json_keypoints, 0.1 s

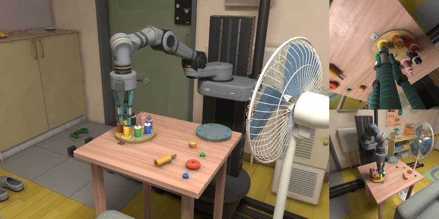R 672 -171 87, 0 0 -100, -12 -99 0, 19. Base. Camera 1534 492 550, -81 -46 -36, -49 87 0
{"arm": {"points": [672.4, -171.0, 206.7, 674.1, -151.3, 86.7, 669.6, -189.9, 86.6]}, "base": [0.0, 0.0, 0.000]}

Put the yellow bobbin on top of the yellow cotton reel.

{"arm": {"points": [671.6, -171.1, 196.2, 673.4, -153.1, 76.3, 669.4, -188.1, 76.1]}}
